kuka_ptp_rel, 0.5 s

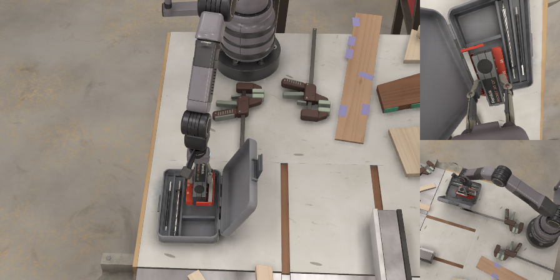R joints 16 64 72 0 44 -12, 530 -156 91, 0 0 -100, -8 -100 0, 34. Camera 1620 -124 1476, -66 0 -75, 3 100 -3

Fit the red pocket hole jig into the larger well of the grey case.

PTP_REL {A1 0.16, A2 2.33, A3 -2.26, A4 0.00, A5 -0.07, A6 -0.16}
GRIP(23.0)
